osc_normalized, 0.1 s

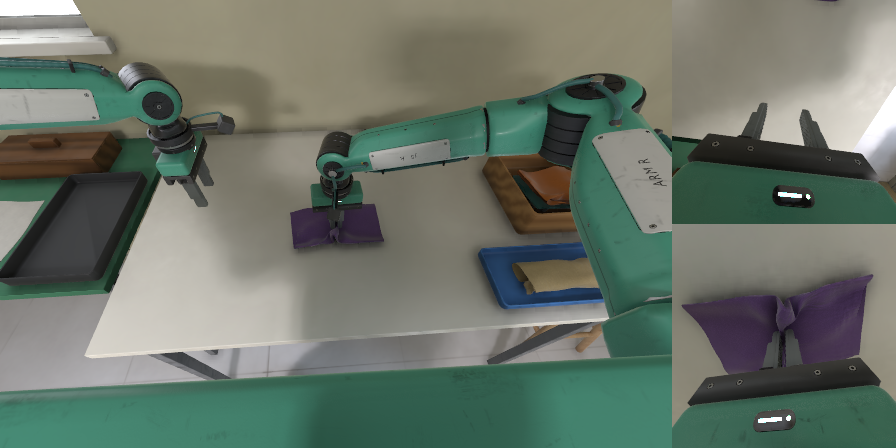R 552 -24 14, 0 1 -100, -7 100 1, 6. L 550 253 144, 0 -1 -100, -100 -1 0, 49. Head -3 53. Camera 129 -2 572, 60 -3 -80, -5 -100 0

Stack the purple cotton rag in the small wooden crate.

[0.000, 0.002, 0.025, 0.000, 0.000, 0.000, 0.86, 0.000, -0.001, 0.000, 0.000, 0.000, 0.000, 0.11, 0.000, 0.000]
